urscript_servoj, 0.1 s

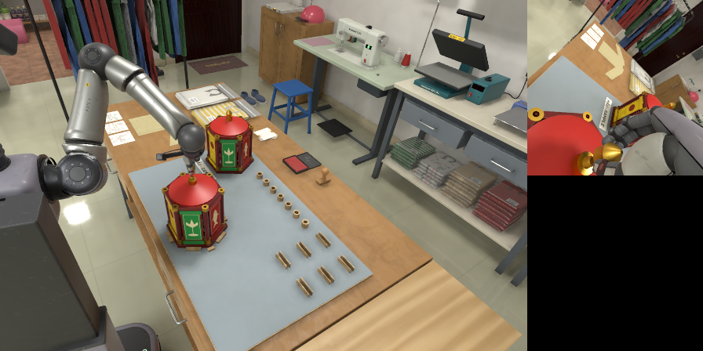R joints 141 11 -100 134 -101 84 39, 166 -429 274, 1 0 -100, 99 -10 1, 14, tips 13 26 104, 20 53 105, 5 54 105, -8 36 47. Torso joints 832. Base. Camera -678 -357 931, 73 -27 -63, -31 -95 5
servoj([2.4543, 0.1889, -1.7397, 2.3317, -1.7679, 1.4627, 0.6861])
rq_move(210)
set_thumb([0.013, 0.026, 0.104])
set_index([0.020, 0.053, 0.105])
set_middle([0.005, 0.054, 0.105])
set_ring([-0.008, 0.036, 0.047])
set_torso([0.832])
set_base([0.000, 0.000, 0.0000])

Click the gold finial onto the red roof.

servoj([2.4501, 0.1954, -1.7316, 2.3384, -1.7655, 1.4566, 0.6748])
rq_move(255)
set_thumb([0.014, 0.043, 0.099])
set_index([0.019, 0.045, 0.102])
set_middle([0.004, 0.045, 0.101])
set_ring([-0.008, 0.035, 0.048])
